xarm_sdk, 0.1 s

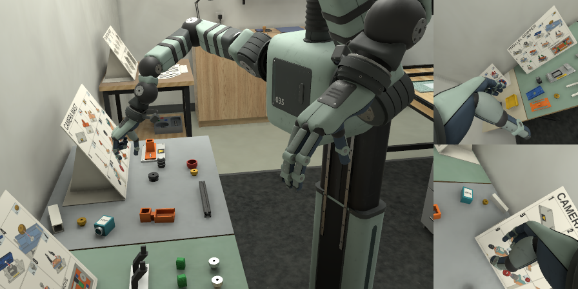R 429 -402 139, -10 1 -99, 98 -16 -10, 22, tips 12 15 104, 13 64 105, 5 36 62, -8 34 56. L 397 396 442, 0 0 -100, -100 0 0, 81, tips 13 10 103, 18 -89 104, 3 -89 105, -11 -90 102. Base. Camera 750 775 710, -43 -80 -42, -87 49 -3
right.set_servo_cartesian([429.0, -402.1, 138.9, -174.1, 0.3, 81.0])
right.set_gripper_position(237)
right.move_thumb(12.4, 15.0, 104.3)
right.move_index(13.0, 64.1, 105.4)
right.move_middle(4.9, 36.2, 61.9)
right.move_ring(-8.3, 33.7, 55.7)
left.set_servo_cartesian([396.8, 395.8, 442.0, 179.9, 0.0, -90.0])
left.set_gripper_position(850)
left.move_thumb(12.6, 10.3, 103.3)
left.move_index(17.7, -89.0, 104.3)
left.move_middle(3.4, -89.5, 105.3)
left.move_ring(-10.5, -90.1, 102.1)
base.move(0.0, 0.0, 0.0)

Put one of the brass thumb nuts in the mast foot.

right.set_servo_cartesian([470.4, -357.4, 135.9, -173.9, -1.5, 85.5])
right.set_gripper_position(242)
right.move_thumb(12.7, 14.6, 104.1)
right.move_index(13.1, 64.2, 105.1)
right.move_middle(4.9, 36.2, 62.7)
right.move_ring(-8.3, 33.9, 56.0)
left.set_servo_cartesian([396.9, 396.1, 441.8, 179.9, -0.1, -90.0])
